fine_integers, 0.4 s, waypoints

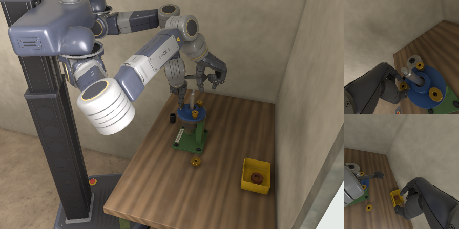R 464 -224 386, 0 0 -100, 95 31 0, 17, tips 14 24 125, 15 70 126, 7 43 74, -10 41 66, -22 40 60. L 415 -12 195, 0 0 -100, -28 -96 0, 10, tips 15 -28 124, 15 -62 126, 7 -45 63, -10 -43 55, -22 -42 50. Base. Camera 248 -970 821, 11 81 -58, 99 -12 2
46386,-22425,38644,-18408,-25418,45,1709,1450,2429,12454,1514,6951,12553,664,4325,7393,-1022,4058,6622,-2173,3957,5956,41504,-1248,19526,31091,-4474,77,1016,1536,-2838,12439,1523,-6213,12562,682,-4494,6263,-1041,-4250,5548,-2199,-4208,5048,0,0,0

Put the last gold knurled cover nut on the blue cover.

46398,-22406,38636,-18413,-25424,60,1676,1443,2396,12398,1568,6909,12551,661,4371,7348,-1026,4068,6597,-2147,3959,5970,41526,-1246,19161,31101,-4466,74,0,1608,-4339,12036,1740,-4714,12074,675,-4515,6327,-1018,-4242,5550,-2148,-4169,5094,-1,1,1
